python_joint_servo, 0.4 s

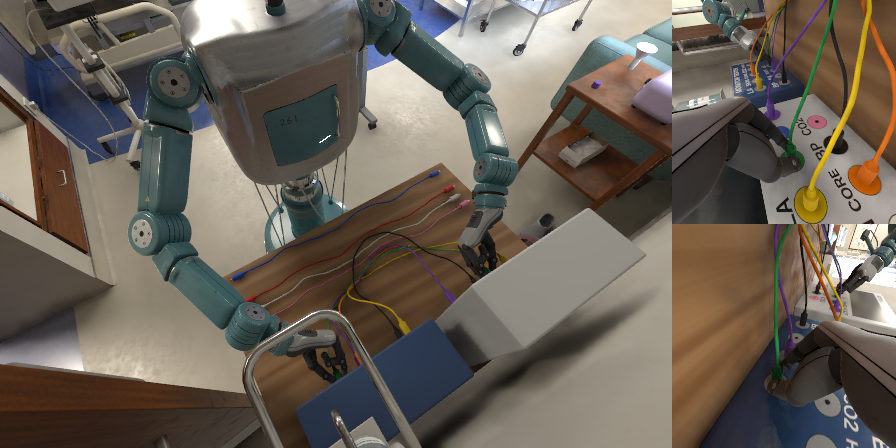R joints 50 38 -47 72 92 -31 -112, 668 -229 850, 82 0 -58, 0 100 0, 3, tips 16 36 124, 16 63 127, 7 45 63. L joints 60 40 -57 84 74 -31 -82, 667 169 920, 82 0 -57, 0 100 0, 4, tips 16 -34 124, 15 -62 126, 7 -45 63. Torso joints 287. Base. Camera 727 -239 1582, -45 24 -86, 51 86 -3
right.servo_j([0.873, 0.671, -0.826, 1.265, 1.610, -0.545, -1.949])
right.gripper.move(0.003)
right.move_thumb(0.016, 0.036, 0.124)
right.move_index(0.016, 0.063, 0.127)
right.move_middle(0.007, 0.045, 0.063)
left.servo_j([1.042, 0.695, -0.991, 1.475, 1.290, -0.537, -1.424])
left.gripper.move(0.004)
left.move_thumb(0.016, -0.034, 0.124)
left.move_index(0.015, -0.062, 0.126)
left.move_middle(0.007, -0.045, 0.063)
torso.move(0.287)
base.move(0.000, 0.000, 0.000)

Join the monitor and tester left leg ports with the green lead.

right.servo_j([0.888, 0.750, -0.846, 1.406, 1.521, -0.548, -1.772])
right.gripper.move(0.011)
right.move_thumb(0.015, 0.029, 0.124)
right.move_index(0.015, 0.066, 0.125)
right.move_middle(0.006, 0.044, 0.069)
left.servo_j([1.045, 0.748, -0.971, 1.597, 1.199, -0.583, -1.281])
left.gripper.move(0.012)
left.move_thumb(0.016, -0.028, 0.124)
left.move_index(0.016, -0.066, 0.125)
left.move_middle(0.006, -0.044, 0.069)
